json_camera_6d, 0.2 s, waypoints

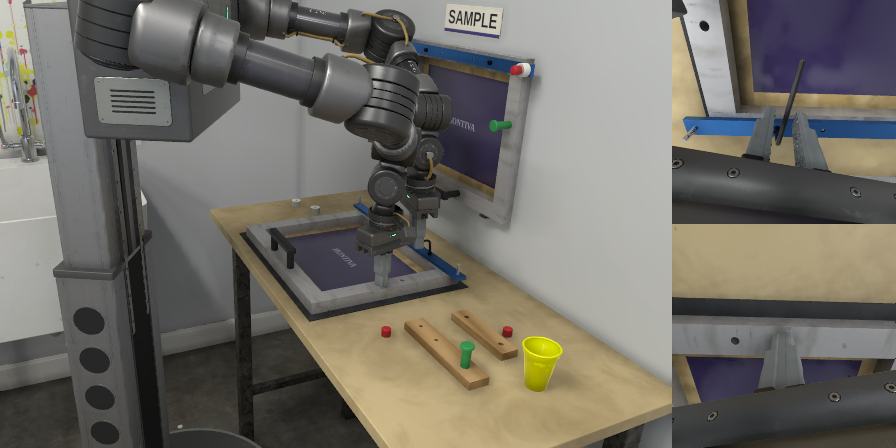R 93 114 1234, -3 93 37, -77 22 -60, 0. L 178 37 1343, 0 92 38, -23 -37 90, 20. Base. Camera 602, 3 -93 -37
{"right": {"position": [0.093, 0.114, 1.234], "rotation": [0.640, 0.304, -0.706, -0.768, 0.219, -0.602], "gripper": 0.000}, "left": {"position": [0.178, 0.037, 1.343], "rotation": [-0.972, 0.090, -0.215, -0.233, -0.373, 0.898], "gripper": 0.020}, "base": [0.000, 0.000, 0.000]}

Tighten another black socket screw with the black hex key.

{"right": {"position": [0.092, 0.124, 1.240], "rotation": [0.640, 0.304, -0.705, -0.768, 0.218, -0.603], "gripper": 0.000}, "left": {"position": [0.205, 0.034, 1.349], "rotation": [-0.972, 0.114, -0.205, -0.233, -0.371, 0.899], "gripper": 0.020}, "base": [0.000, 0.000, 0.000]}
